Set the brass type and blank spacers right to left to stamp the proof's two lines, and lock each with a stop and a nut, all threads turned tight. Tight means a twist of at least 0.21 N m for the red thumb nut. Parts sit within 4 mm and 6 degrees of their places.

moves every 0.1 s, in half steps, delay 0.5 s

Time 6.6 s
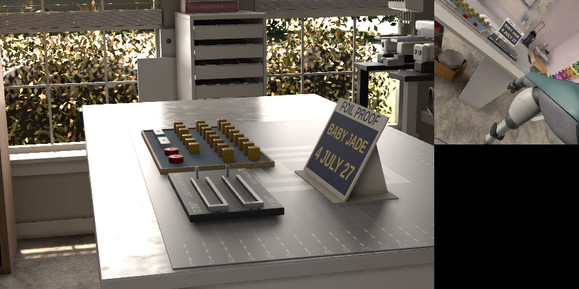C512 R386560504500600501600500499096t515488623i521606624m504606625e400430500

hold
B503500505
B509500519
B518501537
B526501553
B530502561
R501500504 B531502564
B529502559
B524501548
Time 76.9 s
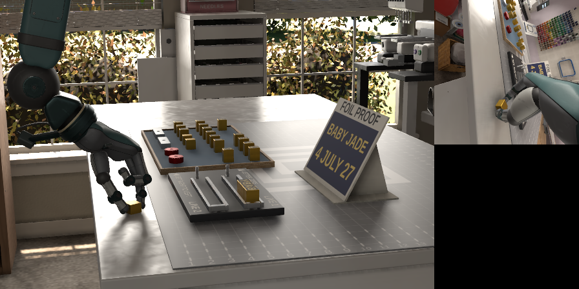C512 R463579525534588468568500573009t515530624i516562626m507544569e441444521

hold
Rt500506499i500494498
Rt500510498i501490497m500500498
Rt501510497m500500497
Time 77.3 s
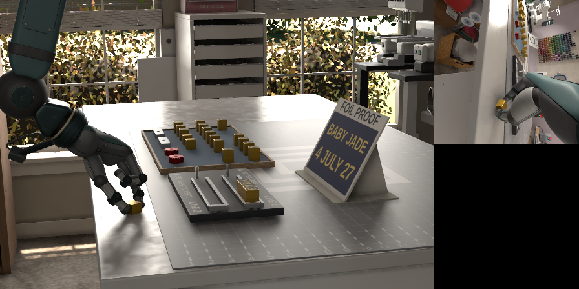C512 R463579525545583466561500579009t515529624i516562626m507544569e441447522

Rt501511497i502489497m500500497
R500494500m500500497
R500488500501500502500m500500497
R502484499506508509500m500500497
R504482499512516514500
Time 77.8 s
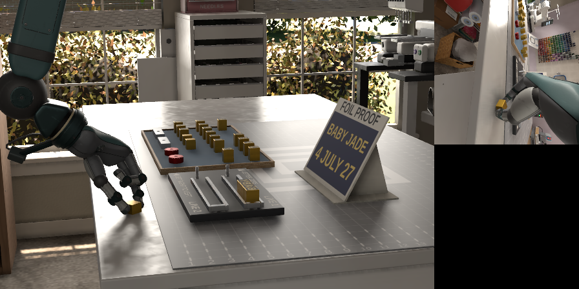C512 R463579525545583466561500579007t515530624i515561625m507544568e441447522

R504484499515520516500
R504488499515522516500
R504492499515522516500
R504496499517524515500
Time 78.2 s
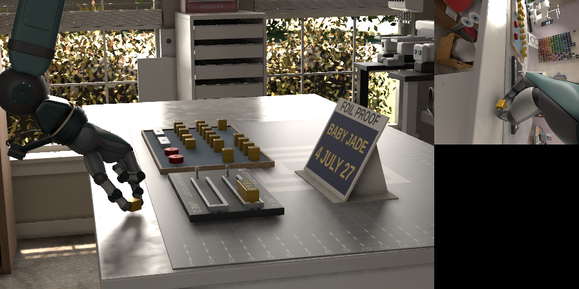C512 R463578525542585466563500578007t515531624i516561626m507544564e441444522

R506498498516524513500
R504498499516524513500
R504498499517524510500
R503498497516526509500
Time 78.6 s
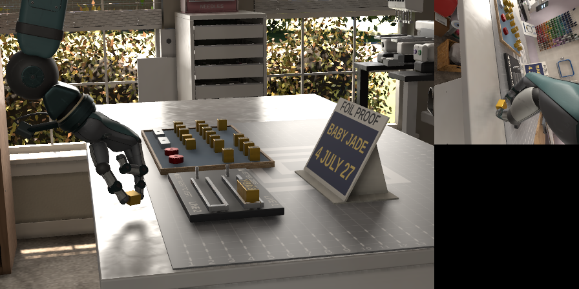C512 R463575525526592471574500567007t515531624i516561626m507544563e440438520

R503498497516526509500
R503498497516526509500
R501500497516526507500
R500500496516524507500
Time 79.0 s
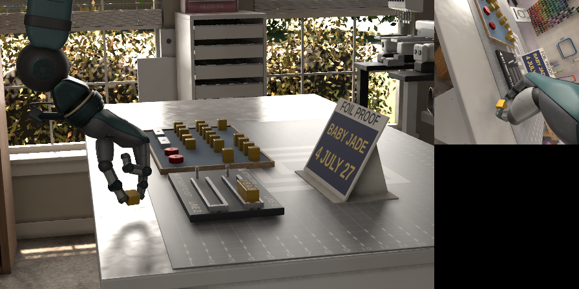C512 R463575525513597479585500552007t515531624i516561626m507544563e440435519

R500500496517526504500
R501500497517526504500
R500500496517526504500
R500498496516526502500
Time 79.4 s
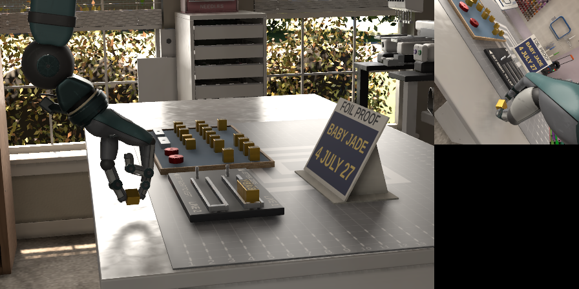C512 R463575524504599490594500535007t515531624i516561626m507544563e440434517

R500500496518526501500
R500500496518526501500
R499500496517526500500
R499500496519524499500
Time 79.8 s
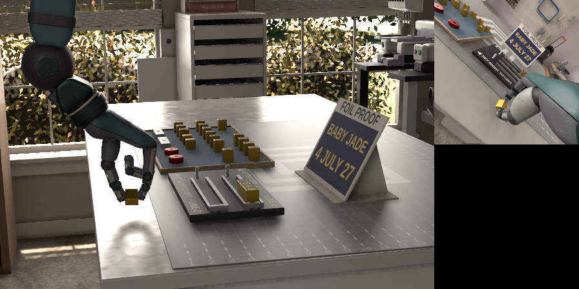C512 R464575524500600502599500517007t515531624i516561626m507544563e441434515

R499500496518524497500t502511497m500501499
R499500496518524497500
R499502496520524496500
R498502494520524496500
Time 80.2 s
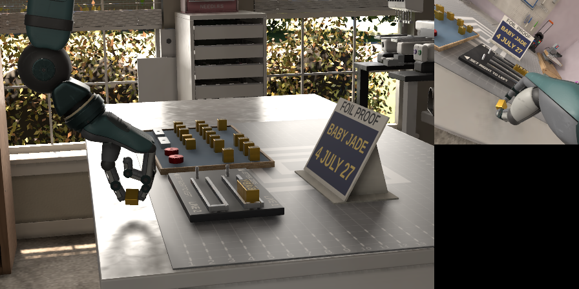C512 R463575524500599516600500497007t515531624i516561626m507544563e441436514

R496500495521524494500
R497500497521524494500
R497502497520522492500
R497504497520520490500
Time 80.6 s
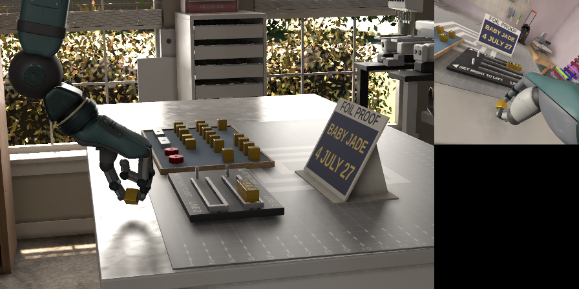C512 R463575524506595529598500479007t515531624i516561626m507545562e442438513

R495506498522520489500
R497510497522518489500
R497514497514512492500
R499514498507506497500
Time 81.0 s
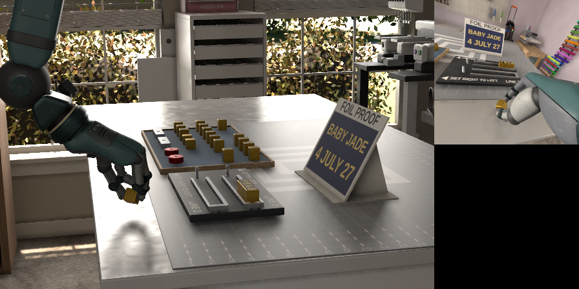C512 R463575524519588543592500461007t515531624i516561626m507545562e443443512

R500508500502502499500
hold
hold
R499504496t502509498i501490497
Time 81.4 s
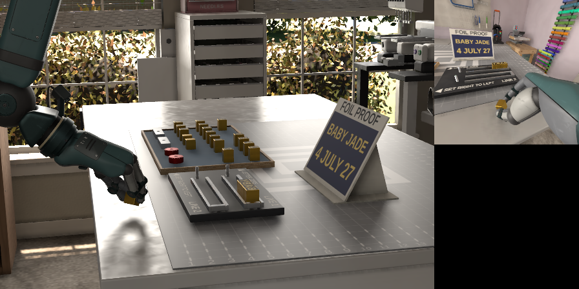C512 R463577523529581551587500451007t515531624i516561626m507545562e443451512

R499506496t502507498i501492497
R499506496498500501500t502506499i501494498m500500501
R499504496t501505499i501495499m500499502
R499502496i500496499m500499503
Rt500505499i500497499m500499503
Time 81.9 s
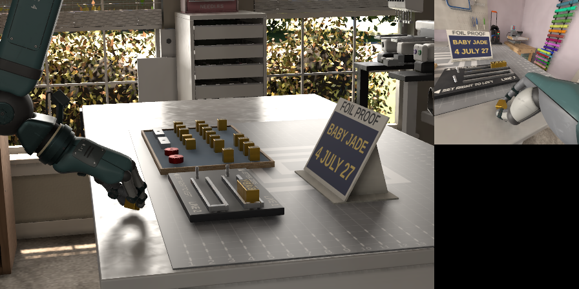C512 R463578523529581551587500450007t515531624i516561626m507545562e443452511

Rm500500503
Rt500504499m500500503
R500500500498498501500
R501500502491492506500m500500502
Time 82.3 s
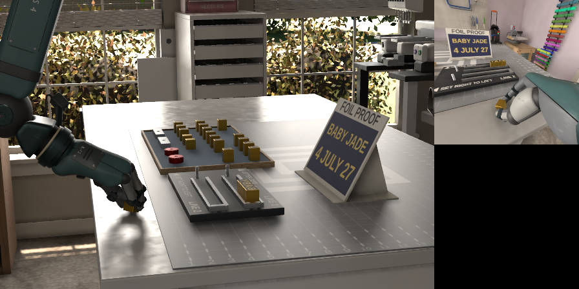C512 R463579523529581551587500450008t516529625i516560626m507544564e444453511

R503498503482484509500
R503498503478480511500
R503498503478478511500i500497499m499500501
R503498503478478509500
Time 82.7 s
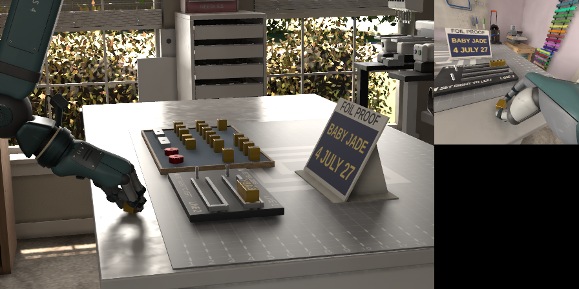C512 R463579522529581550587500450008t516530625i516561625m507544567e444453511

R501500504480478508500t499504499
R501500504479476506500
R501498504479476506500
R504498505481476506500
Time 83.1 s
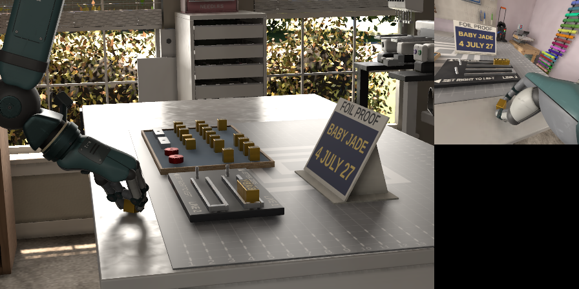C512 R463579523518589542592500461008t516530624i516561625m507544569e443447511

R502498506480476504500
R501500504481474501500
R501500504481474501500
R501500504481474501500
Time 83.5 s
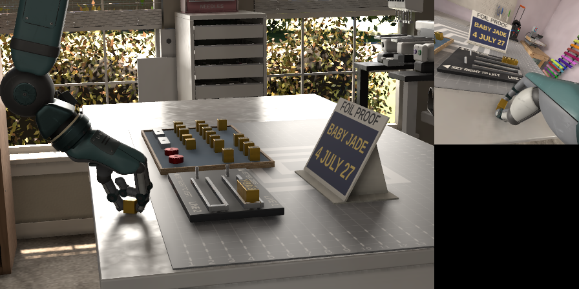C512 R463579523507595530597500477008t516530624i515561625m506544569e443442512

R500498504483474500500
R500500504482474499500
R500500504484476498500
R499500503490484497500
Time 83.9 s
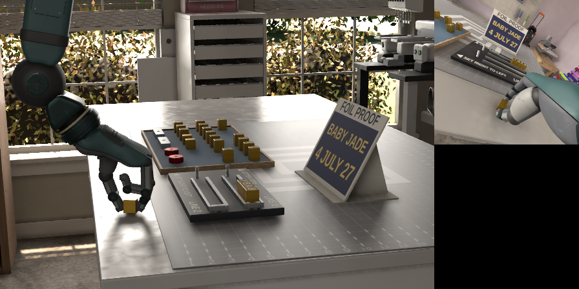C512 R463579523500599514600500498008t515530624i515561625m506544569e442440514

hold
hold
Rt500502500i500497500
Rt500501500i500499500
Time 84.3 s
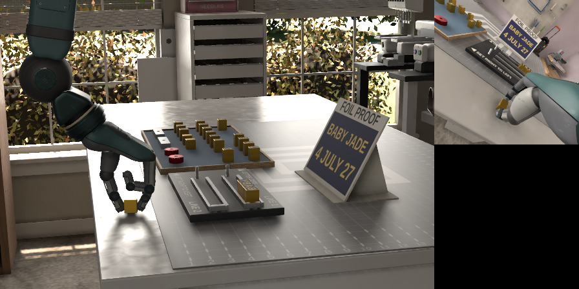C512 R463579523500600501599500517008t515530624i515561625m506544569e442438515

Rt500499500i500501500
Rt500497500i500503500
Rt500495500i500505500
Rt500495500i500507500m500500502
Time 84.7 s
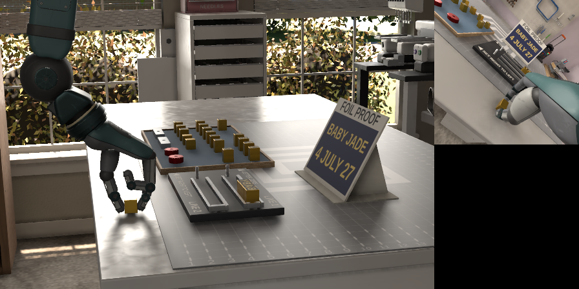C512 R463579523500600500598500520008t515530624i515562625m506544569e442439515

Rt500497500i500505500m500499503
Rm500499503
Rm500500502
Rm500500502
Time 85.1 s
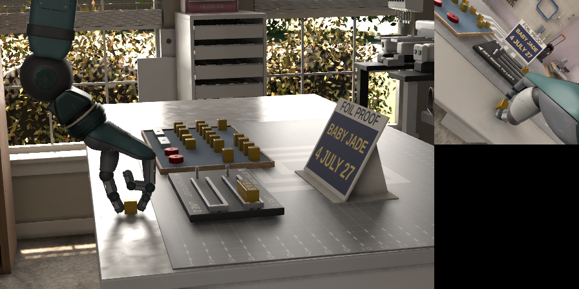C512 R463579523500600500598500520013t515527625i515564626m506544570e442439515

hold
R500498500
R500494500
R500488500
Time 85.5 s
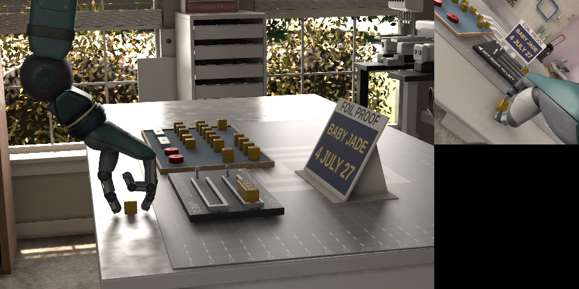C512 R463579523500600500598500520018t515524625i516569626m506543574e442439515

R500480500
R500474500
R500470500
R500468500
R498470501
R498482501
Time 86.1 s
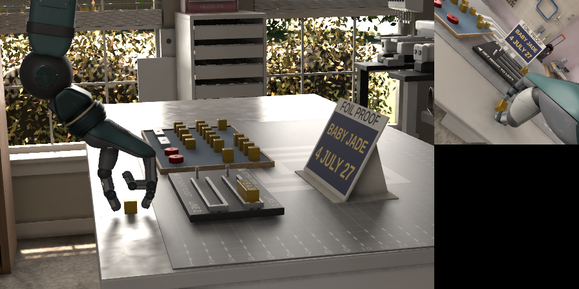C512 R463577523500600500598500520018t515524625i516570626m506543574e441436515

R500494500
hold
hold
R499520498503504501500
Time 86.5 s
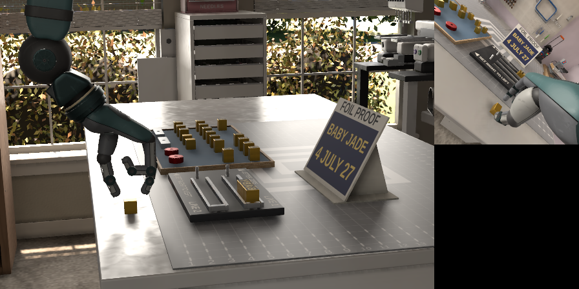C512 R463570523500600500598500520018t515524625i516570626m506543574e440430515

R499540496505508502500t500502500i500498500
R499538498t500506499i500494499m500501499
R502524499t500505500i500494500m500501500
R500512500t500505500i500495500
R499506498t500504500i500496500m500500501
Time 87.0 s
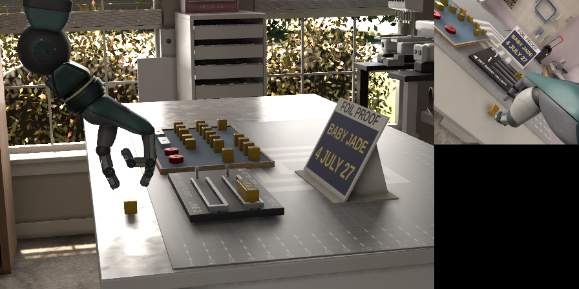C512 R463571523500600500598500519018t515524625i516570626m506543574e440430515

Rt500504500i500494500
Rt500500499i500498500
Rt500505498i500494498m500500499
Rt501510497i502490496m500500497
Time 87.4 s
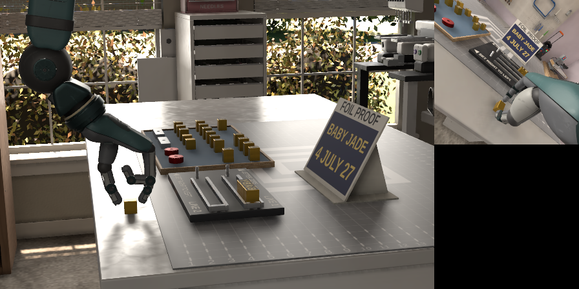C512 R463577523499600502599500516011t515528624i516565626m506544573e441436515

Rt501514496i502488495
Ri502489496m500500497
R500498500m500500497
R500484500m500500497
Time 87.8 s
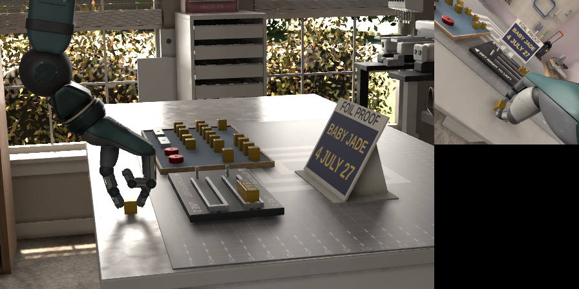C512 R463577523499600502599500516008t515530624i515562626m506544574e441437515

R501468502m500500497
R507446501500498500500
R519434505m500500497
R554448511500498500500
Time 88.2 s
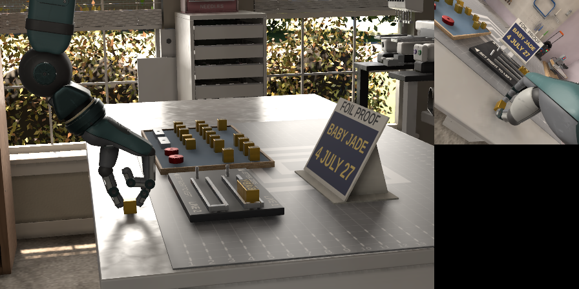C512 R463577523499600502599500516007t515531624i516561625m506544571e441437515

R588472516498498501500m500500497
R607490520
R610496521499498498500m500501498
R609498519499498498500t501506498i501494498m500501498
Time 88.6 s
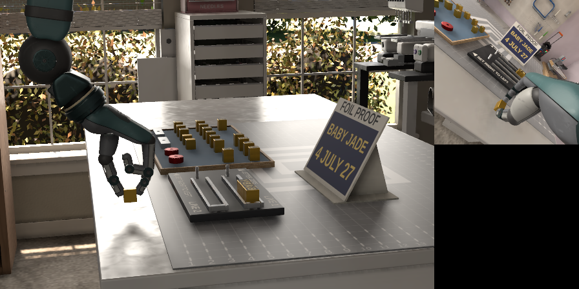C512 R465567523500600502599500517007t515531624i516561625m506544567e439426514

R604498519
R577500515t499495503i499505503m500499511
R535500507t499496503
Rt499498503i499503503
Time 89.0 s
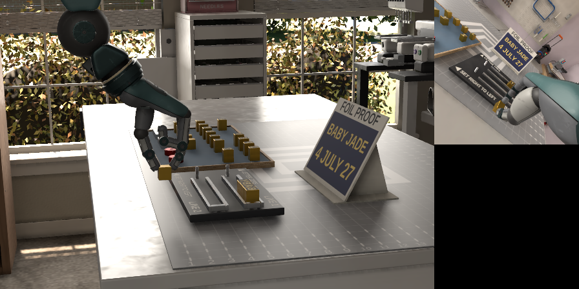C512 R483564527499600501598501518000t516540621i517553622m506544564e438425514

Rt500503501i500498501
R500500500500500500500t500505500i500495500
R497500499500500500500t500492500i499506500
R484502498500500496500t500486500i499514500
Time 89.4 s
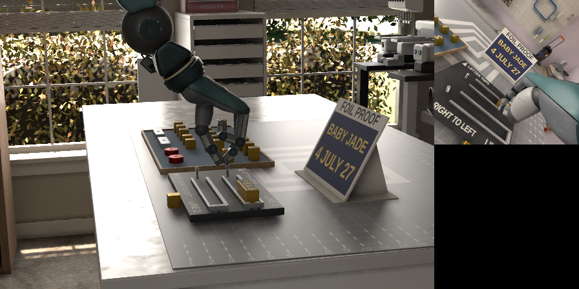C512 R501564530499600500598501519000t516538623i517555624m507543569e440430515

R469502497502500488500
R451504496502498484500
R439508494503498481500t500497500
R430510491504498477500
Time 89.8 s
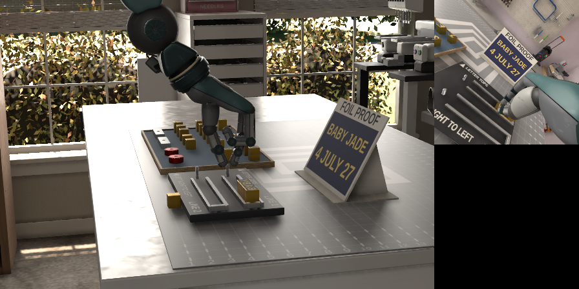C512 R501564530500600500598500519000t515538625i516555626m506544574e440430515

R428514492506498476500
R437528493505500481500
R453540495503500486500
R475544497
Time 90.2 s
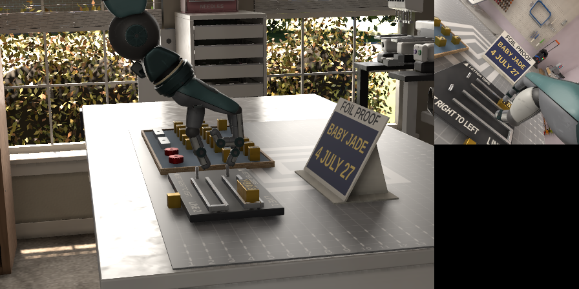C512 R492564529510599502598489519016t515526625i515568626m506544574e439429515

R493540499t500501500i500499500
R498528501500500500500
R500516500t500506500i500493500
R500508500
